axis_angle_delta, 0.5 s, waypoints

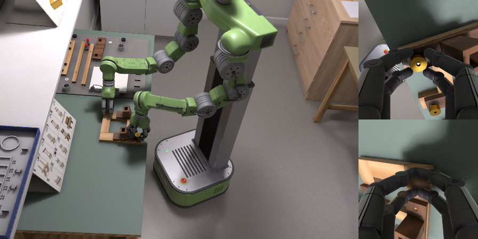R 540 -100 33, 18 37 -91, -40 -82 -41, 0, tips 18 -9 145, 18 4 145, -18 5 144, -18 -8 146. L 460 107 51, 8 -4 -100, 70 -71 8, 16, tips 18 16 147, 18 -16 147, -18 -16 147, -18 16 146. Base. Camera 945 1208 1579, -36 -55 -76, -89 44 10

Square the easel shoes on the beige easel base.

right position: -0.1 0.0 -0.3; rotation: 0.19 0.97 0.17 0.2; gripper: 0.0; thumb: 0.0 0.3 -0.1; index: 0.0 0.0 0.1; middle: 0.0 0.0 0.1; ring: 0.0 0.4 -0.2
left position: 0.0 0.0 0.0; gripper: 0.0; thumb: 0.0 -1.0 0.0; index: 0.0 1.0 0.0; middle: 0.0 0.9 0.0; ring: 0.0 -0.9 0.0
base: 0.0 0.0 0.0
